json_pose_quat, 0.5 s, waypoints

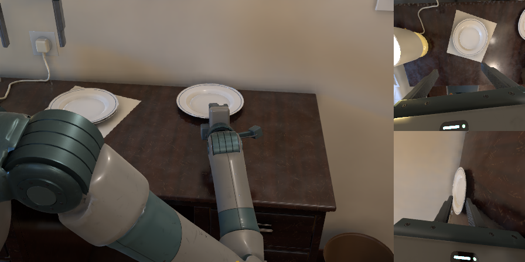R 733 -402 38, 95 17 -27, -27 -5 -96, 39. L 669 42 266, 0 0 -100, 12 -99 0, 128. Camera -410 -477 778, 82 9 -57, 11 -99 0
{"right": {"position": [0.733, -0.402, 0.038], "rotation": [0.462, -0.612, 0.512, -0.388], "gripper": 0.039}, "left": {"position": [0.669, 0.042, 0.266], "rotation": [0.000, 0.998, 0.062, 0.001], "gripper": 0.128}}

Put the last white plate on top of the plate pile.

{"right": {"position": [0.759, -0.397, 0.035], "rotation": [0.461, -0.614, 0.510, -0.388]}, "left": {"rotation": [-0.001, 0.998, 0.059, -0.001]}}
